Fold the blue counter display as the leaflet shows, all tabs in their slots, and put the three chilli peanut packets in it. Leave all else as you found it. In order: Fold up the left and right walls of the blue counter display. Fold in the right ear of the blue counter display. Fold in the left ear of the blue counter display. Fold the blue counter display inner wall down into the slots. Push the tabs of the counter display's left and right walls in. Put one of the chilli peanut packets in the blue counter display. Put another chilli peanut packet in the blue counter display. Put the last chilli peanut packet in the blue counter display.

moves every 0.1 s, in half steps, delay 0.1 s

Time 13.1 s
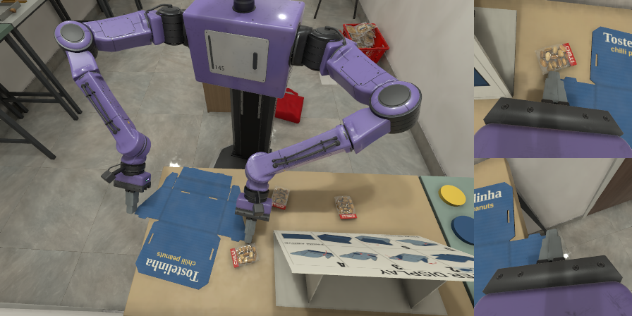C556 R412676319483574435403500525000e382592415 L504675296485574434403501523000e584594345

hold
hold
hold
R504492495 L493498502
R506482495 L496490502
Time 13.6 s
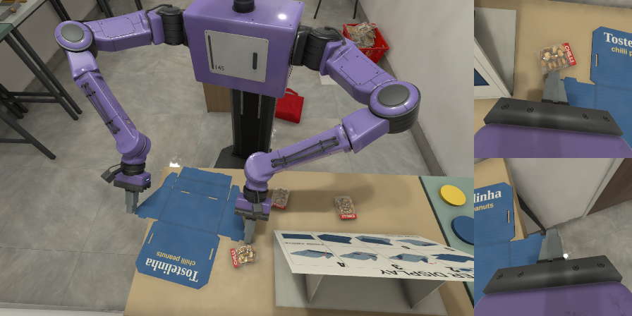C556 R412676319483574435403499525000e382592415 L504675296485574434403501523000e584593345

R509470494 L493476502
R512460497498498499500 L493462502
R517454498 L489452504
R520452497 L485450506
R518458496 L484456505
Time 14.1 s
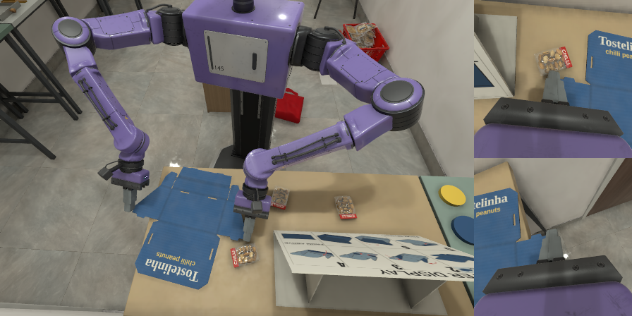C556 R413669319483574435403499525000e382588416 L503669296485574435403501524000e585591345

R514468495 L486468502
R500490500 L497490500
R488514503 L511514498
R478538506 L521536496
R478552506 L521550496
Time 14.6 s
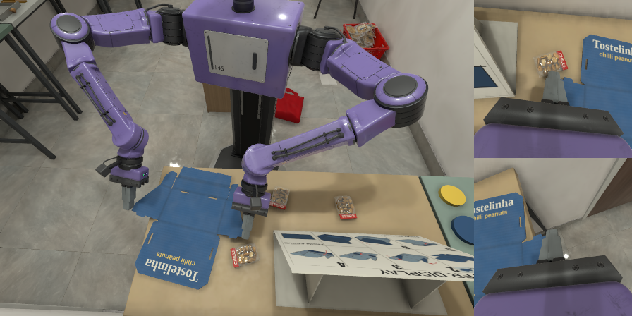C556 R413668319484574435403500524000e382588417 L503668296484574435403500524000e586590346

R488550503 L512548497
R499536502 L503536500
R508518499500500497500 L493518502502500504500
R514500498499500492500 L488502503503500510500
R517484498496500479500 L485484504504500521500
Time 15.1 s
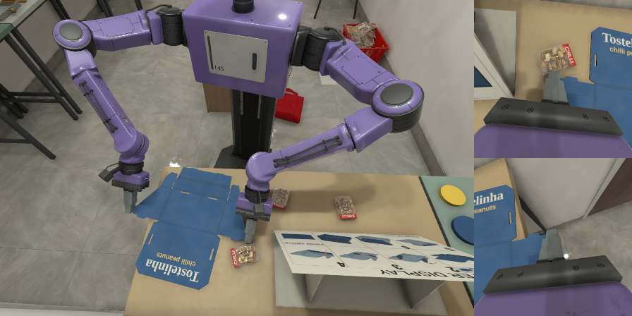C556 R412674319485574435403501524000e382591416 L504674296483575436403499524000e586593345

R518470496492500467500 L484470505506500532500
R525460494490496460500 L475458506507504540500
R532454494488490456500 L468452509509510544500
R540450490487484460500 L459450512506516542500
R550450487485478466500 L450450513504522535500
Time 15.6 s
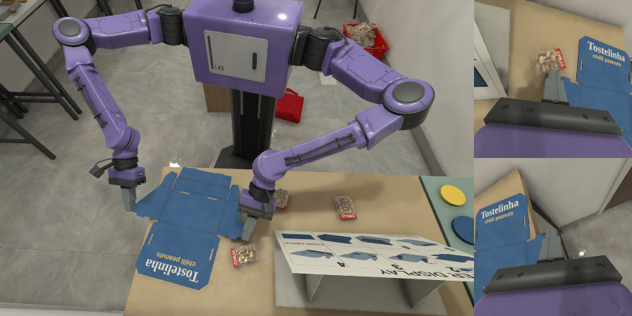C556 R415667318502572431405524521000e378592423 L501667296465572439406476525000e595595349

R559454484485474476500 L439454515500526527500
R568460483488474483500 L430460517498528519500
R568466479489476492500 L426466515493526512500
R574470481491478496500 L425472517492522507500
R577482480493480500500 L424482518492518504500
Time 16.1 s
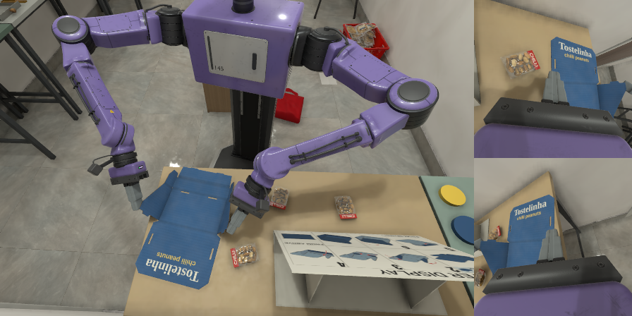C556 R427659315521565427406535504000e378591423 L489660299447565445415465540000e594595349

R576494482494484501500 L424494518495516504500
R573510482 L425508517
R568522483 L431522516
R561530485 L439532515
R551538488 L450540513
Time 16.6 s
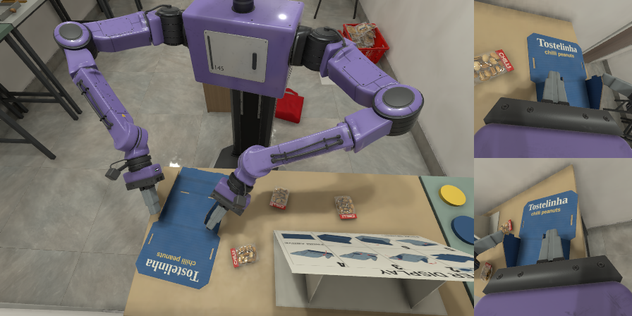C556 R440661311526563427406535497000e382594415 L475661302443563448419465547000e584597344

R539542491 L463542510
R528542493 L472540507
R517532498 L485530504
R508520499 L493520502
R496500502 L503500500
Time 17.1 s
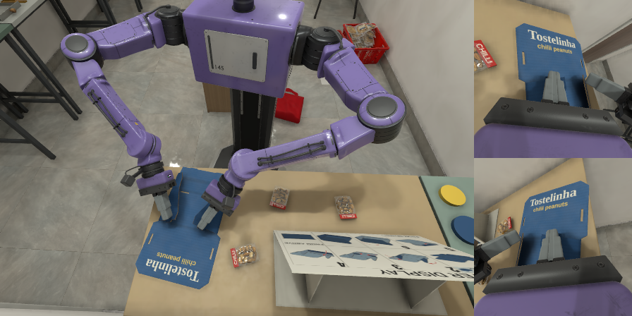C556 R446666310525562426406535497000e384599411 L470666304442562447419465547000e579601343

R484480505502498501500 L517480498502502497500
R460462510502496507500 L540462490499502492500
R434448515503496512500 L565448483495504486500
R410452520503494522500 L590452477492504477500
R400466527506494529500e484440545 L603462479492506471500
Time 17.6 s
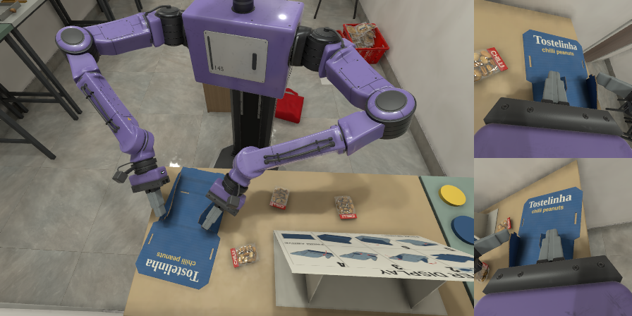C556 R438660312524565427405530495000e382591416 L478660302445565447418470549000e585595345

R416484535512494531500 L594462501494510468500
R442498544514494531500 L571456528496512469500
R469506559519492532500 L526448559498516469500
R483510572522490531500 L481450576500518467500
R496516589520492530500 L433464577500518467500
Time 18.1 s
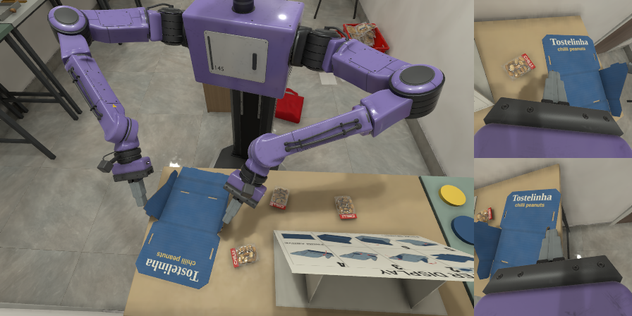C556 R427659320513574434401511492000e380583422 L489652306454572448418488556000e591584349

R509524602518492526500 L400486567500516470500
R526532609514496518500 L386522550500512477500
R540536610 L387554531501510486500
R549540609 L403586513
R552546601 L423606500
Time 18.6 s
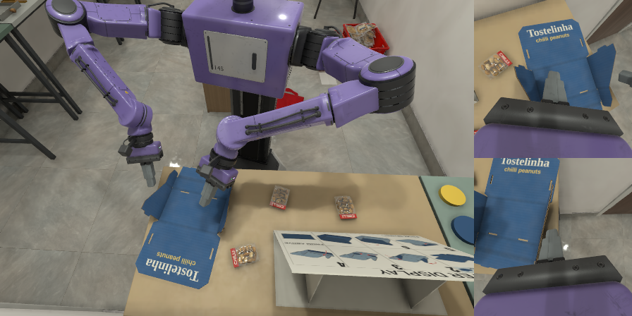C556 R432664340506581441401500490000e379580427 L470656315461579452422500562000e568579344

R544550588 L446610492
R537550570 L466602492500500500500
R526542552 L482582494
R520532537 L492560497
R510520523 L498536499
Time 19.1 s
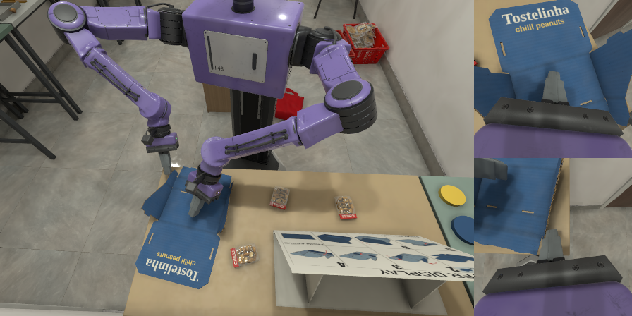C556 R438673353506581442401500490000e377585428 L462673314462579452422500563000e557590341

hold
hold
hold
hold
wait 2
R512500494500498500500
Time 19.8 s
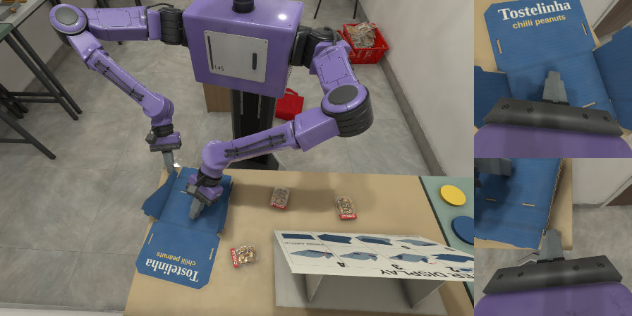C556 R439674355506581442401500490000e377586428 L462675314461579452422500563000e557591341

R526500489
R539500481
R546500475
R546500465
R542500457
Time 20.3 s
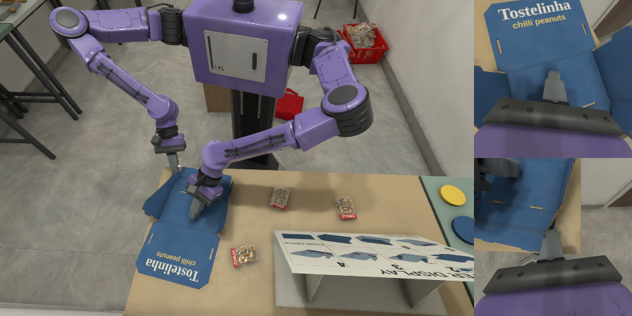C556 R445674351507581442401500489000e380586420 L462675314461579452422500563000e557591341

R531500448
R521500446
R508500449
R501500456
R496500462
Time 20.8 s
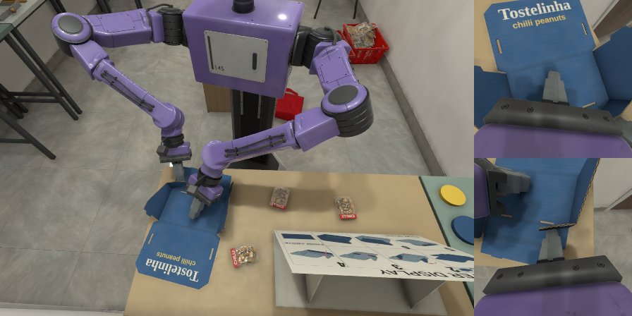C556 R449674342507581442401500489000e385585412 L462675314461579452422500563000e557591341

R494500465
R494500471
R496500479
R498500499
R504500521
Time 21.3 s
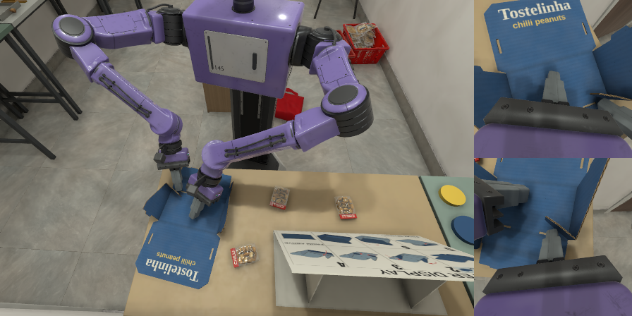C556 R448674337507581442401500489000e386585411 L462675314461579452422500563000e557591341

R506500542
R506494552 L502502501
R506460542502496501500 L509476504
R505426524503490502500 L517444508
R506412499505478506500 L530410513
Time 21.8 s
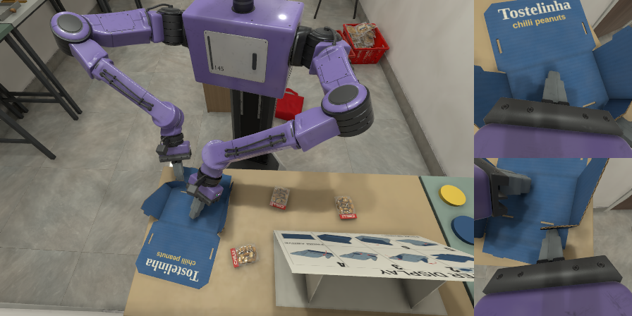C556 R449670344507581442401500488000e384583415 L463673315461579452422500563000e558589341

R509420482508468509500 L544392521500498500500
R511448466512458511500 L570408530501496498500
R511474456513454512500 L594434538502492497500
R510494450514452511500 L615460543504490498500
R508502449514450511500 L626478549504488498500
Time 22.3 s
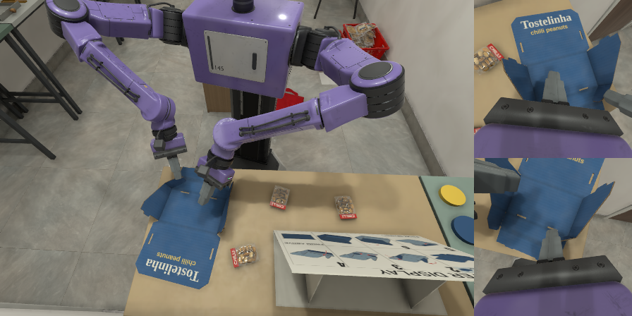C556 R451660339515586451407495464000e387574415 L476657320463579451420500561000e573579345

R508506449513450512500 L624496558504488498500
R507506450512450511500 L614516568504488498500
R507508450512450511500 L587544577502492497500
R506508452512450511500 L559570581
R506508452514448511500 L532584574
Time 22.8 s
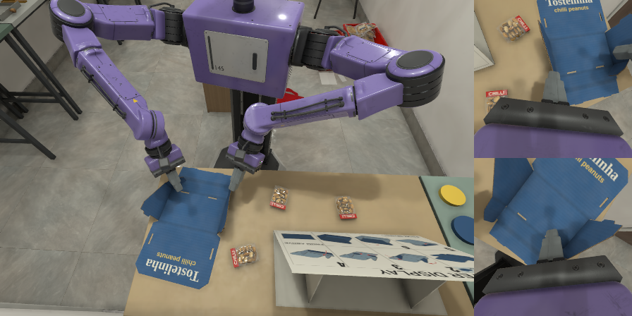C556 R452662330522591465424493436000e392575408 L496660332467580451417500556000e589579349

R504508451513448512500 L515584561
R504508451513448512500 L502572541
R506512452513448512500 L495554524
R506522452513450512500 L495536514
R505534454514450511500
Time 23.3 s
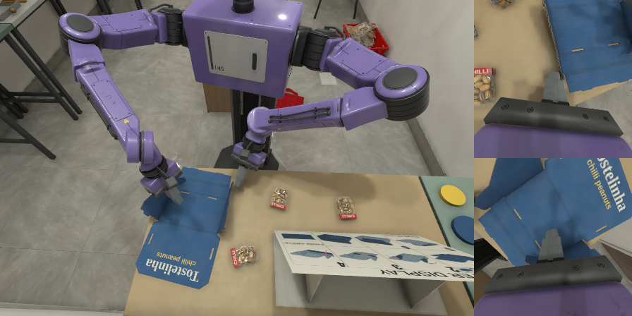C556 R453664320523595481449495414000e400581398 L497673340468581451417500555000e583585346

R504552458513454510500
R505566464511458508500 L497502500
R504566471507466508500 L486500502
R504558478505474506500 L471500506
R501538486 L456500505
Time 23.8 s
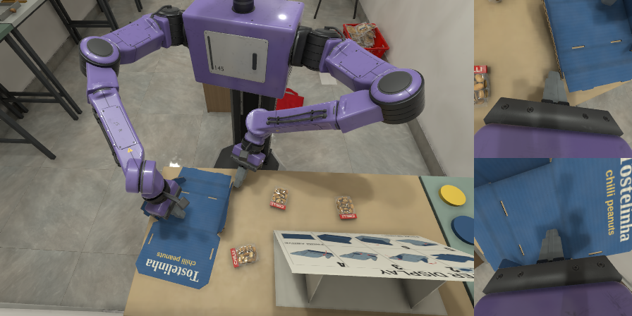C556 R453674314521598494473500404000e410591389 L495674340467581451417500555000e581586345

R500522493 L446500502
L443500490
L441500479
R498508499 L448500466
L458500459
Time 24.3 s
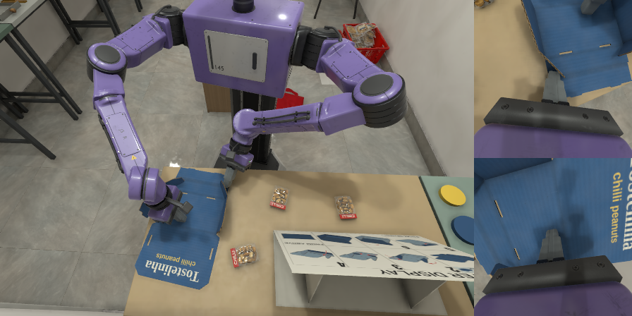C556 R453676313520598495476500403000e412593388 L485674339468581451417500555000e571587342

L469500457
L478500459
L486500462
L489500464
L493500470
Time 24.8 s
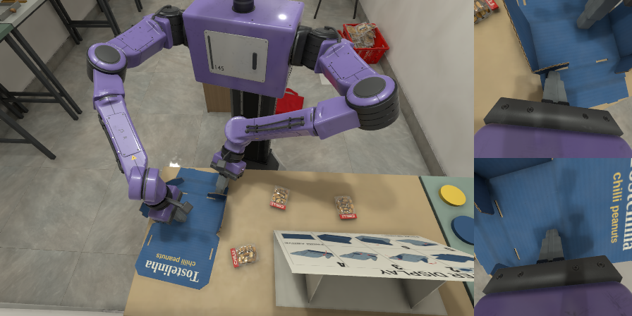C556 R453676313520598495476500403000e412593388 L481674332468581451417500555000e569587342

L494500478
L498500499
L506500519
L513502540
L517502548
